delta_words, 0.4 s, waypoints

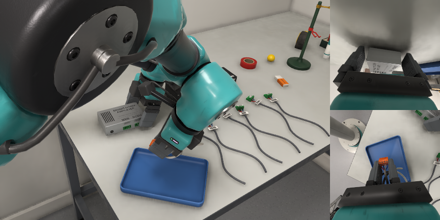R 14 466 482, -45 87 19, 33 -4 94, 19. L -49 550 706, -31 94 -16, 45 0 -89, 92. Camera 574, 3 61 79, 100 -5 0

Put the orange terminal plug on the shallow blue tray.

R left 1 down 21 near 1 tipnear 3 ccw 5 tipright 5 close 18 L up 5 away 1 tipaway 0 open 1
